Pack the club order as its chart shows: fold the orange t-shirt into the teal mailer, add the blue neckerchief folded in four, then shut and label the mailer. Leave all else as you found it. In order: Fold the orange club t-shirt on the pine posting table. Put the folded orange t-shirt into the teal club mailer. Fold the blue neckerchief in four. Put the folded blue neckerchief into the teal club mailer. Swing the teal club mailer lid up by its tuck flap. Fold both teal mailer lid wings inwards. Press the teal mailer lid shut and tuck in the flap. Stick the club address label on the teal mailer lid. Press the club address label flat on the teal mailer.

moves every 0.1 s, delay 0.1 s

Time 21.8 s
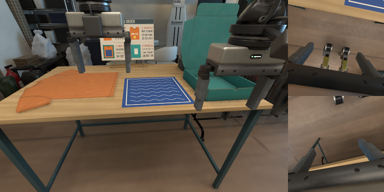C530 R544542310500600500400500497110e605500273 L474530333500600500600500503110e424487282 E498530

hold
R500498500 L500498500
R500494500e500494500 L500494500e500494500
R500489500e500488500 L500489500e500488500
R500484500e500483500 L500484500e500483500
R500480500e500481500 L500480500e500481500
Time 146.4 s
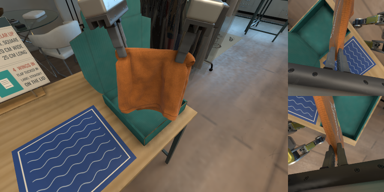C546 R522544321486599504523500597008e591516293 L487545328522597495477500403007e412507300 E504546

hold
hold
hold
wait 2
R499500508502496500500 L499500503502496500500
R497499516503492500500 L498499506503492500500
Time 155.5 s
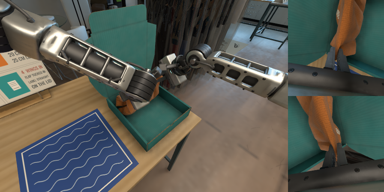C545 R512589365449574544455433559007e592551290 L485589342478572565545567441007e433516311 E505545

R508502490 L508502490
R511503488 L511503488
R510503489 L510503488
R510503489 L509503488
R510503488 L509503489
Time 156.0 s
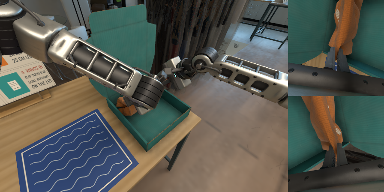C545 R516590360449574544455433559007e597551287 L489590338478572565545567441007e438517311 E505545

R509506489 L510505489
R508508490499500499500 L509508490499500499500
R508509490 L508509490
R508509490499500499500 L508510490499500499500
R509510490498500499500 L509510490499500499500
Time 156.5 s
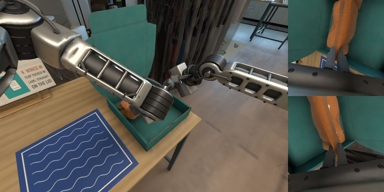C545 R521593354449575543454434560007e602552282 L494593332479573565546566440007e443521312 E505545

R508509491 L508508491499500499500
R505505494 L505505494499500499500
hold
hold
hold
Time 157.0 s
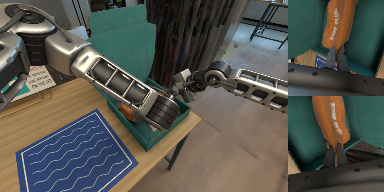C545 R524597350450576542453436561007e605553279 L497597328480575563547564439007e447524313 E505545

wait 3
R503504497499500499500 L503504497499500499500
R506508493498500498500 L506508493498500499500
R507510492498500498500 L507509492498500499500
R507510492498500499500 L507509492498500498500
R507510491497500498500 L507510492497500498500
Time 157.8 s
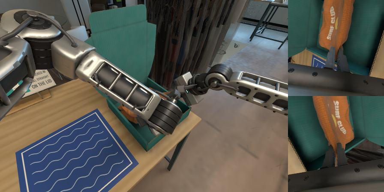C545 R527600348452578540452438563007e606553278 L500600325481577561548562438007e448526313 E505545

R506509492497500498500 L506510492497500498500
R505510494497500498500 L505510494497500497500e502505500
R504512495497500497500 L504512495497500497500e502504500
R503513496496500497500 L503513496496500497500e500506500
R503513497496500497500 L503513497496500497500e497509501
